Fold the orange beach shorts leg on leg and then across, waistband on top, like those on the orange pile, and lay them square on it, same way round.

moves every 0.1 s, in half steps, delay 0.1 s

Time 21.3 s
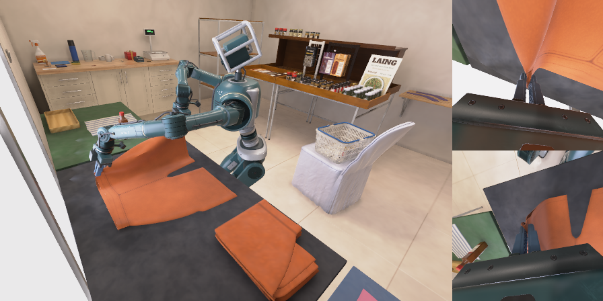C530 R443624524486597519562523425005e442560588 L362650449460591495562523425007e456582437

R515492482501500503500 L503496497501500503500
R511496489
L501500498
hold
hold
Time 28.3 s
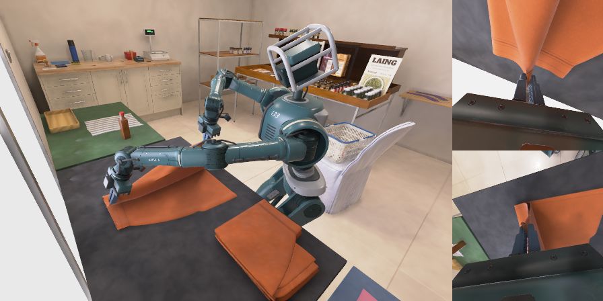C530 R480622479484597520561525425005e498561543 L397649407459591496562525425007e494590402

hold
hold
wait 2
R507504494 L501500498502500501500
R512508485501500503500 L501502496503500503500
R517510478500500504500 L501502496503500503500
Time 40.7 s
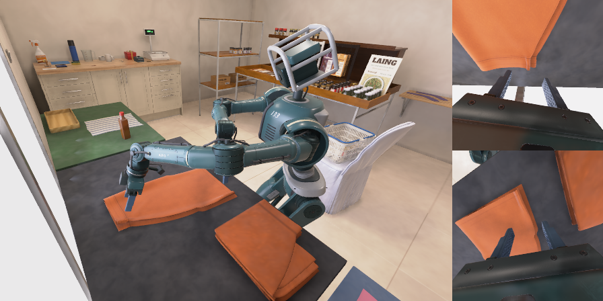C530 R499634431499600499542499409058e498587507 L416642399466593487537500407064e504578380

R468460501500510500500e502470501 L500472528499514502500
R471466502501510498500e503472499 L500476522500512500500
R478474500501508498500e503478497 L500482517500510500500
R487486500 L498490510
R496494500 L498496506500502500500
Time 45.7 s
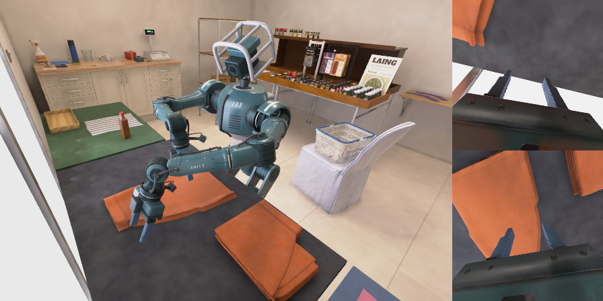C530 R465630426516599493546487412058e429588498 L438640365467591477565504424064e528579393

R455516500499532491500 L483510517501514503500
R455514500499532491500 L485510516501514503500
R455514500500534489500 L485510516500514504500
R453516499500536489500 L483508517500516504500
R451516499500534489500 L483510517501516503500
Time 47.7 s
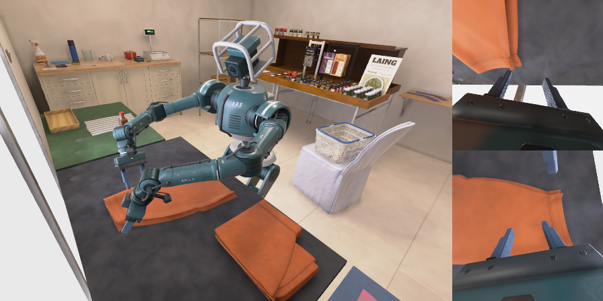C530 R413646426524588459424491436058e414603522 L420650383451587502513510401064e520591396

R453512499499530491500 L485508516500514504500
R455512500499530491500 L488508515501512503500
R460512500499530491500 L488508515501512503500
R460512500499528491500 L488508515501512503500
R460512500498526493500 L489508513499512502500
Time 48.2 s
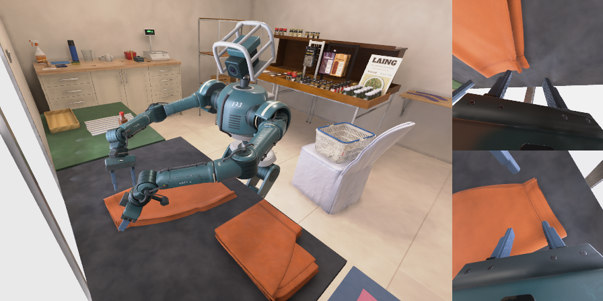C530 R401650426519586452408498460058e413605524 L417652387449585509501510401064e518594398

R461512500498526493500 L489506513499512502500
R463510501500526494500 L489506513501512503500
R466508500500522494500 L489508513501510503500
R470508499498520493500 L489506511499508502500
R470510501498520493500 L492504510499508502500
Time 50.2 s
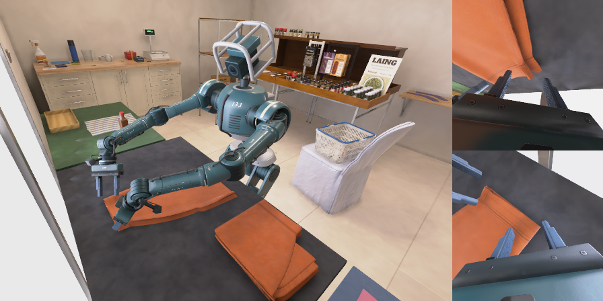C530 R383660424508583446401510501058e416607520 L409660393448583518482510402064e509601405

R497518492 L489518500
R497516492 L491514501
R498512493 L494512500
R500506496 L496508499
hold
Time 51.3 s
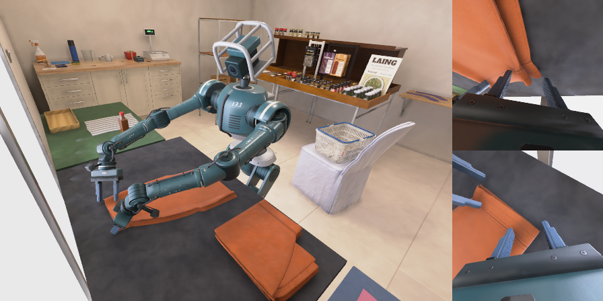C530 R383665423508583446401510501058e419609515 L407665393448583518482510402064e505604409

R500508500 L500508500500500500500
R500508500 L500508500
R501508498 L500506500
R500508500 L500508500
R500510500 L500510500
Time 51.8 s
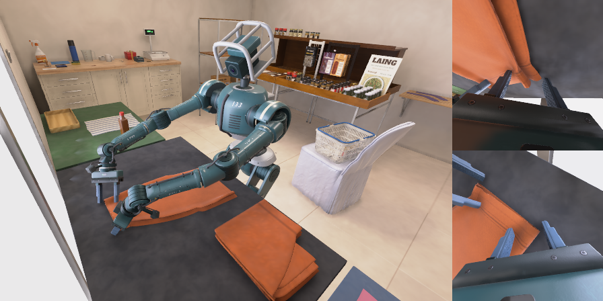C530 R383666422508583445401510501058e420609514 L407666393448583519482511402064e504605410

hold
hold
hold
R503510499501500498494 L501510503501500498493
R504510500 L500508504
R509510499501500498489 L501508509503500499488
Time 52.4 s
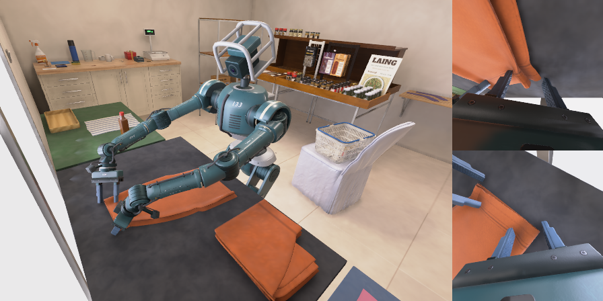C530 R383666422508583445401510501053e420610514 L407666393448583518482509402058e504605410

R511510500 L501508513
R508510501502500501490 L503508510503500499490
R510510502 L504508512501502498490
R506510502502500501494 L503508510501500498492
R506510500 L501508509501500498500
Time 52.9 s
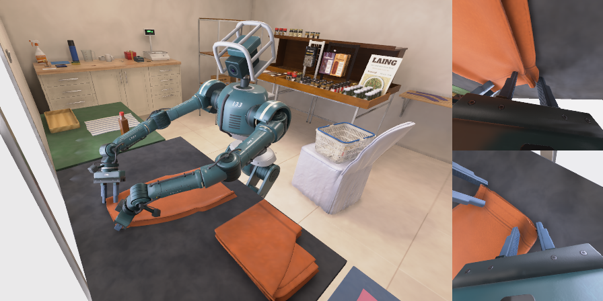C530 R385666422508583445401511501032e419610516 L407666396448583519482511402037e505605409

R506510502502500501493 L502510505500500500492
R508510501 L503510510
R506512502502500501493 L503510508499500497493
R508512501 L503510510
R506512502502500501493 L503512508499500497491
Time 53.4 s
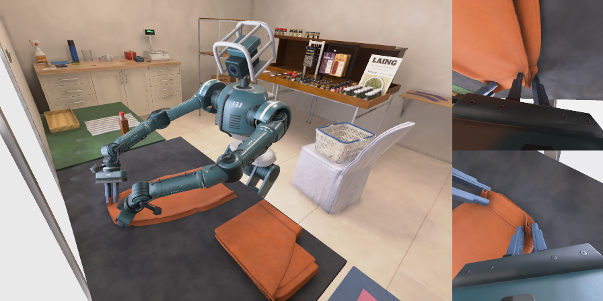C530 R387666422508583445401511501018e419611517 L408666398447583519482511402020e507605407

R508512501 L503512510
R506512502502500501495 L502512505501500498495
R506512502 L502510505
R501512503 L503510503
hold
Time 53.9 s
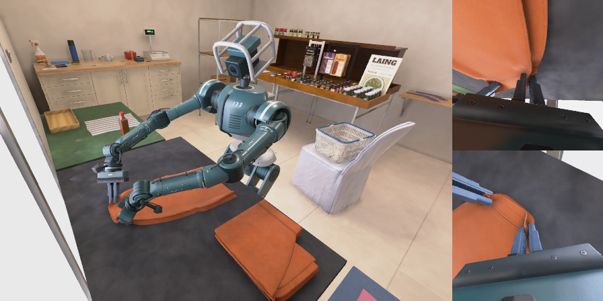C530 R389666422508583444401510501007e418611519 L408666400447583519482511402008e508605406

hold
hold
R501510503
hold
hold
hold
R499510502503500499500
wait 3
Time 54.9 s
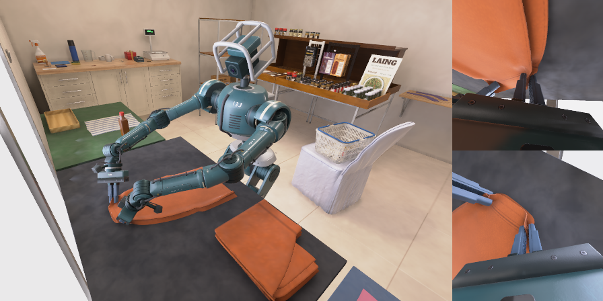C530 R389666422509583445401511501007e418611519 L408666400447583519483511402008e508605406

R499512502
hold
hold
R501510503
hold
hold
R499512502
hold
hold
hold
R499510502
hold
hold
hold
R499512502
hold
hold
hold
R499510502
hold
hold
hold
R499512502
hold
hold
hold
R499510502
hold
hold
hold
R499512502
hold
hold
hold
R499510502
hold
hold
hold
R499512502
hold
hold
hold
R499510502
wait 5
R502504505 L505504504499502497500
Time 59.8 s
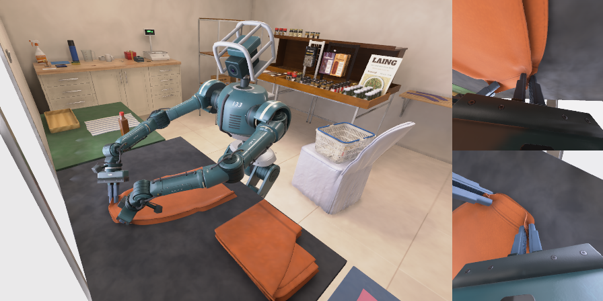C530 R389666422509583445401511501007e418611519 L408666400447583519483511402008e508605406

R504496506502498501500 L506496507498504499500
R506488507501496503500 L508488507498506499500
R508480507499494502500 L509480505500506500500
R509474510497494501500 L509476505499506502500
R509472510497494501500 L510474508499508504500
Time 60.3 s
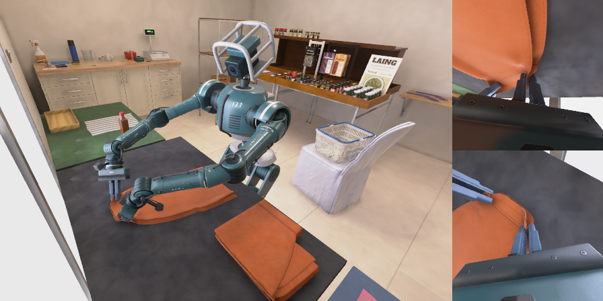C530 R390663424509583445401510498007e416611522 L410663401448583520479510403008e510604404

R512470509497492501500 L511470511499510504500
R513466511497490503500 L514466509499510502500
R516464515497488503500 L515464512499512504500
R518462515495488502500 L517462513498514506500
R520460516493486502500 L520462516500516506500
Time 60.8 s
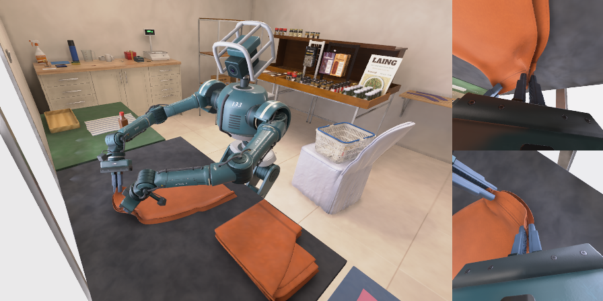C530 R394654427512582444401507489007e413608528 L413654404447581524469507405008e515600400

R521458519493484502500 L521458519500516506500
R523458519493482502500 L523456519499516508500e530482482
R525458520493482502500 L525456518501518509500e532482482
R526460523493482502500 L526460521502518507500
R528460523492482499500 L526460523502518507500
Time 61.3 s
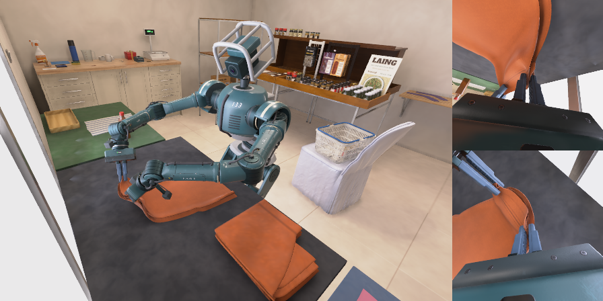C530 R400643431519578440403504474007e410606536 L419643409446578532455504411008e523597396

R528462523494482500500 L528462523502518507500
R528466523494484500500 L528464521502516507500
R529466524494484500500 L528468523500516506500
R529470526496484500500 L529468524500514504500
R529472524496486499500 L529472524500514504500
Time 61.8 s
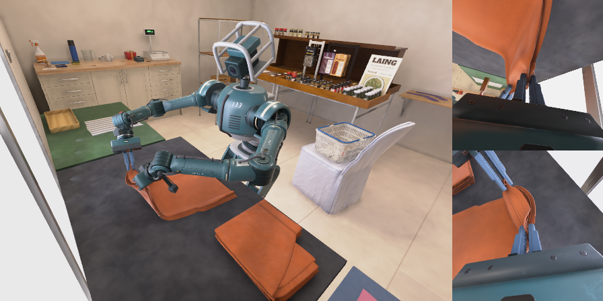C530 R407633438529574439409502459007e408605543 L426633415446574540442501419008e530595393

R528472523496486499500 L528474523502514505500
R528474523496486499500 L528476523503514503500
R526478523496488500500 L526478523503512503500
R524482522496490499500 L525480520501510503500
R522482521496490499500 L525484520501510503500e517494496
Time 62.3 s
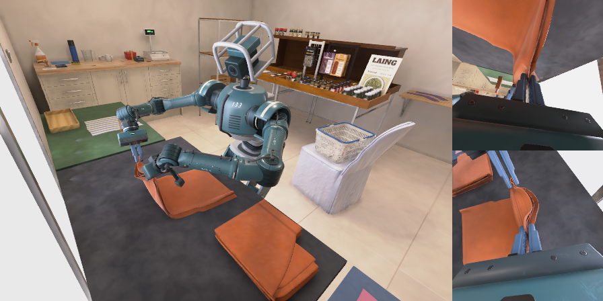C530 R415626444536571440414500449007e407604548 L433626421448571547433500426007e536594391

R521484519498490499500 L522484517501508503500e517490496
R518488515498492499500 L518488513501508503500
R510494508 L512494509
hold
hold
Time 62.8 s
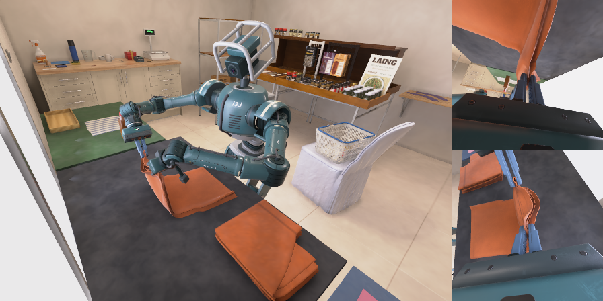C530 R419623447540570441417500444007e407604552 L438623424450570551428500430007e539593390

hold
hold
hold
hold
hold
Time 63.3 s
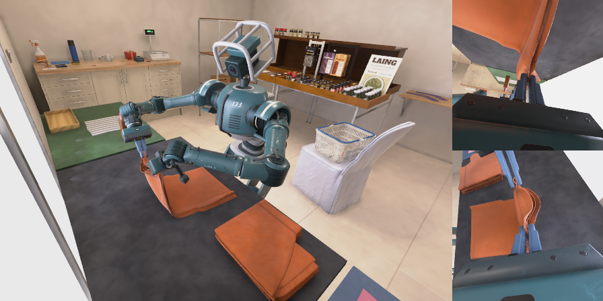C530 R419623447540570441417500444007e407604552 L438624424450570551428500430007e539593390

hold
B495500500
B484500500
B468500500
B454500500
B445500500
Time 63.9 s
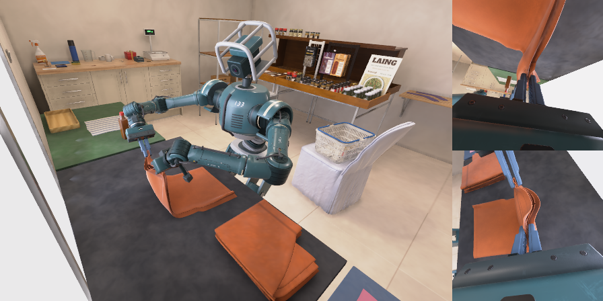C530 R423624451540570441417500444007e412604556 L442624428450570551428500430007e544593394

B442500500
B443500499
L500498500 B451500499
B463500500
R498502499 B478499500
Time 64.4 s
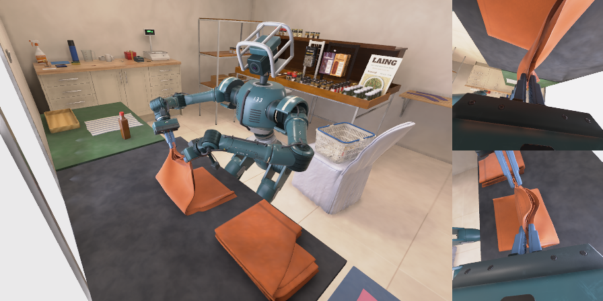C530 R446623470540570441417500444007e434604574 L465623447450570551428499430007e567593412

hold
hold
hold
hold
hold
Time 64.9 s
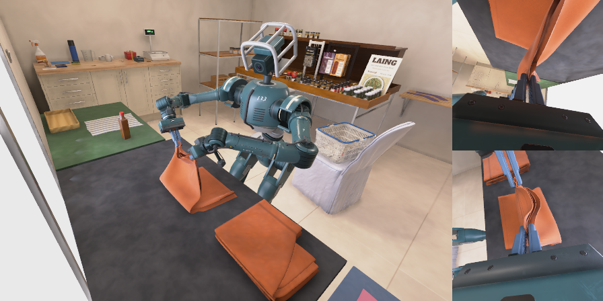C530 R450624473540570441417500444007e438604578 L469624450450570551428500430007e571593416

hold
hold
R507504505499496502500 L507504505497504501500
R513508511500492504500 L514508509496508500500
R518512515500488506500 L517512513496510500495
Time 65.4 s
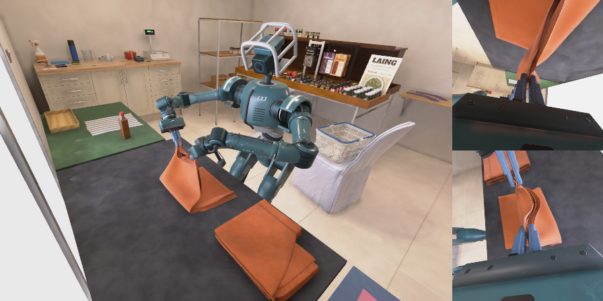C530 R451624474540570441418499443007e438604578 L470624451451570551427499431007e571593416

R518514515500486506500 L518514515495512502500
R522516517500486506500 L522516517493514502500
R523516517499486508500 L523516517493516502500
R525520520499484508500 L525520518490516503500
R524522522499482508500 L525522518490516503500
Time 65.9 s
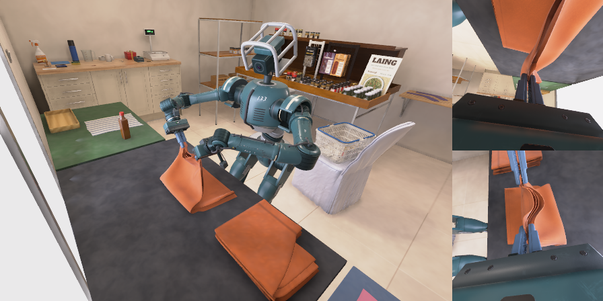C530 R456627478542572445425494434007e439606580 L475627455455572553420494440005e573595416

R526524523498482510500 L526524521490516503500
R526524521498484512500 L526526521490516503500
R526526521498484510500 L528528521490516505500
R526528523498482510500 L528530521490518505500
R528532523498482512500 L528532521490518505500e513502499
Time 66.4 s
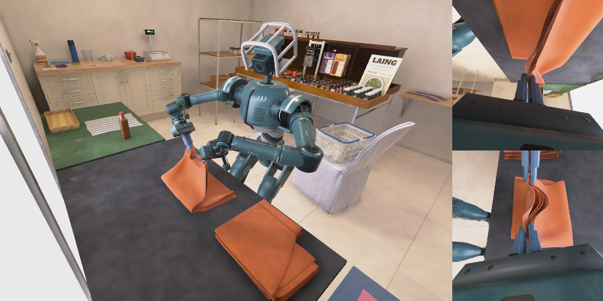C530 R462633482544575450436487424007e439608584 L481633460460575552413487452005e576597415

R528534523498484512500 L528534521488516504500
R525534524498486512500 L526534521487516506500
R524534522497486514500 L526536521489516507500
R524536522495484513500 L525536520489514507500
R525536520496486511500 L523534517489514507500
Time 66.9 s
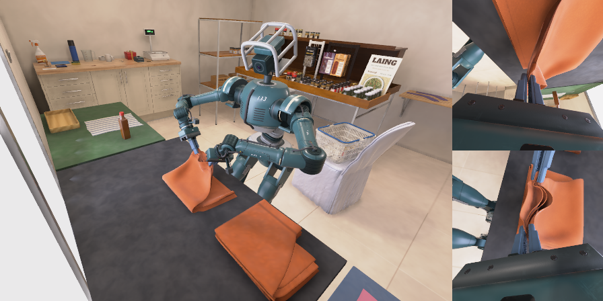C530 R470643489542579455451478416007e441611588 L489643466464579550408478468005e580599415

R521534519496488509500 L522534517489514507500
R520532516496488509500 L520532516492512505500
R518530515495488509500 L518530513492510505500
R516528515495490509500 L515528512492510505500
R512526513495492507500 L513526511493510506500
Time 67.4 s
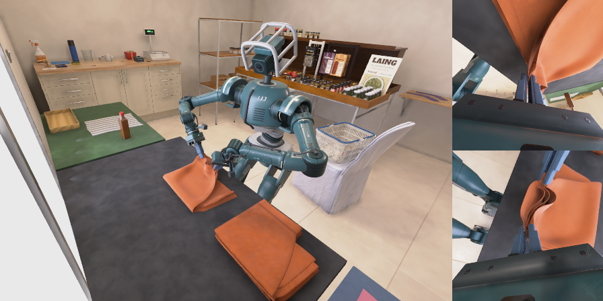C530 R476652493539581456464470412007e442614591 L494652471465581547406470481005e582602416

R513524511495492507500 L513526511493508506500
R512522509497492507500 L512522509493508506500
R510520508498492506500 L510520508494506504500
R508516507496494505500 L509518505496506505500
R506514507496496505500 L507516505497506503500
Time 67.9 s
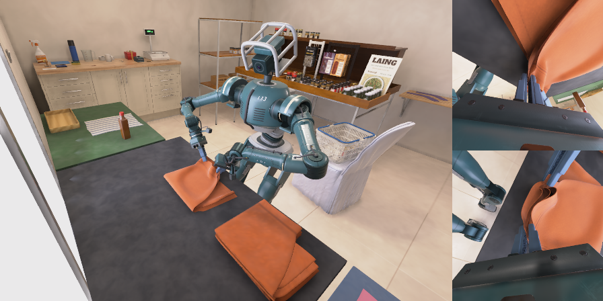C530 R479659496537582456473465411007e443616594 L497659473464582545407464490005e584605416

R505508504
L502504501
L500500500499500502500
hold
L500500500
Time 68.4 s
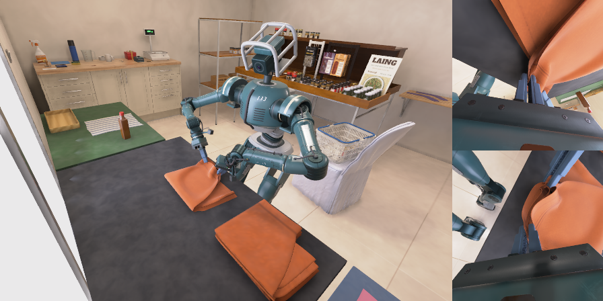C530 R480661497536582455475462411007e444617595 L498661474463582544408463493005e585606416

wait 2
R499504502 L503504503
R500508504 L506508507
R500510504 L505508508
R500506504 L505506508499500497500e496496499
R500504504 L506504507e496494499
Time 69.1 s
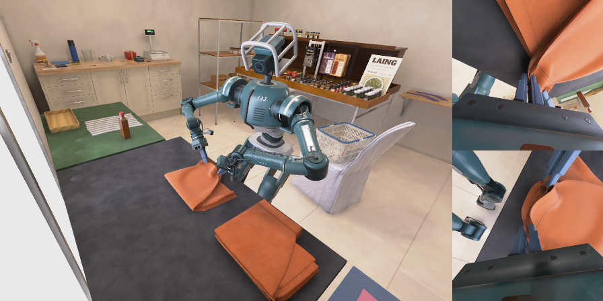C530 R480662497536582455475462411007e444617595 L499662475463582544408462493005e585606416

R500502504 L504502506
R501502503
L502500501
hold
hold
R499500502500500500505 L502500501500500500510
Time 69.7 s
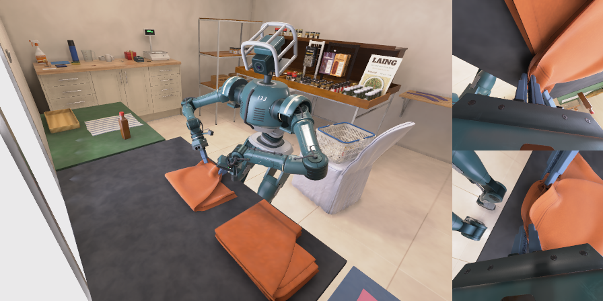C530 R480663498536582455475462411007e444617596 L500662476464582544407463493005e584606416

R500498504500500500513 L504498500500500500515
R500496506 L506496500
R500494506500500500512 L504494500500500500512
R500494506 L504494500
R502492507502500501508 L507494498501500498508
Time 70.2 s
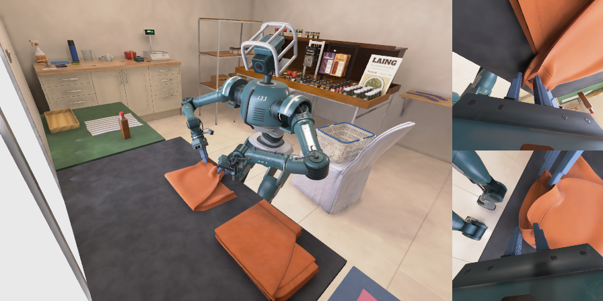C530 R480662499536582455475462411028e444616597 L501662476464582544407463493028e586605416

R501492509506500500500 L509492499500500496500
R500492511511500500506 L511490498497500490506
R500490513513502500500 L514490497497498486500
R499486515515502501500 L514486497497496486500
R500476511515506501500 L510474497496494488500
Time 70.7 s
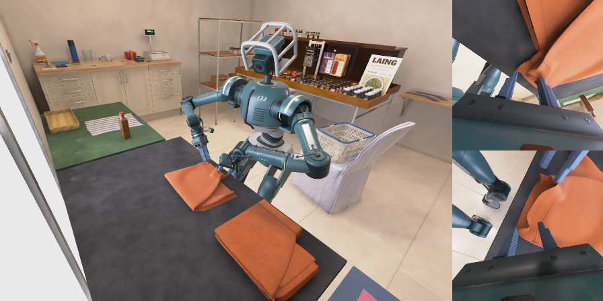C530 R480660501536584460475467409042e444615597 L503660476468584543406468493042e585603416

R499464504512510502504 L504464495495492490504
R497460501511510504500 L502460494495490490500
R497462501512512502500 L503462493495488490500
R497468501510512502500 L505466491495488490500
R497472501510512502503 L504472489495486490503
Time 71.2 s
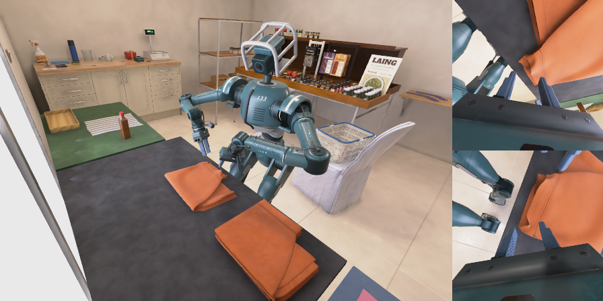C530 R480651503531589468468479408046e441610592 L505651474475589537403478486046e583598415

R494478498512512502500 L501478485496486488500
R490480492512514502500 L496482481496486488500
R483484483512516502500 L486482474496486488500
R478486474513516500503 L479484466498486489500
R470486465513514500500e494482453 L472486460498486489500e474482501
